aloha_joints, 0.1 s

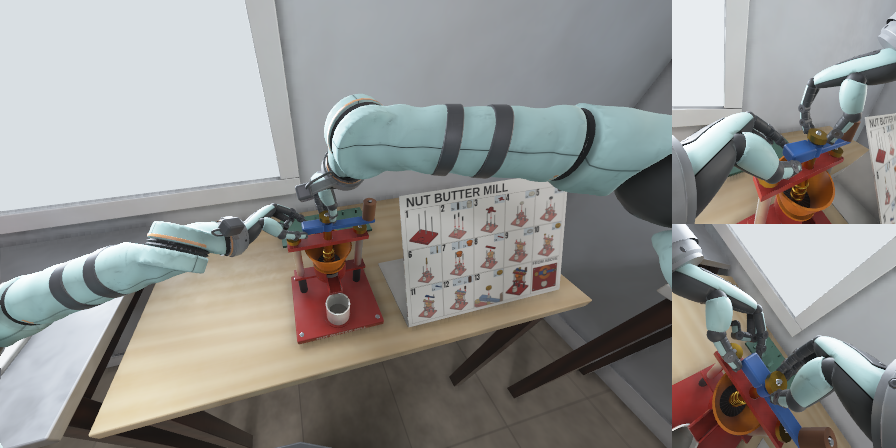R joints 114 36 -77 97 100 -78 80, 493 86 1091, 0 0 -100, 83 55 0, 20, tips 5 22 104, 15 54 105, 3 54 105. L joints 40 73 -27 137 54 -52 125, 472 129 1066, 22 -83 -52, -98 -19 -10, 10, tips 13 -25 104, 13 -58 105, 5 -38 52. Torso joints 230. Base. Head 8 33. Camera 159 15 1362, 74 11 -66, 13 -99 -2
[0.705, 1.270, -0.473, 2.393, 0.950, -0.903, 2.174, 0.13, 0.013, -0.025, 0.104, 0.013, -0.058, 0.105, 0.005, -0.038, 0.052, 1.983, 0.629, -1.347, 1.687, 1.750, -1.365, 1.399, 0.25, 0.005, 0.022, 0.104, 0.015, 0.054, 0.105, 0.003, 0.054, 0.105, 0.230, 0.000, 0.000, 0.000, 0.136, 0.573]

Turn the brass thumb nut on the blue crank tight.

[0.702, 1.273, -0.471, 2.402, 0.951, -0.903, 2.175, 0.00, 0.012, -0.043, 0.097, 0.017, -0.034, 0.096, 0.005, -0.037, 0.053, 1.994, 0.628, -1.353, 1.690, 1.758, -1.377, 1.428, 0.06, 0.023, 0.057, 0.087, 0.016, 0.033, 0.096, 0.003, 0.043, 0.100, 0.230, 0.000, 0.000, 0.000, 0.137, 0.573]
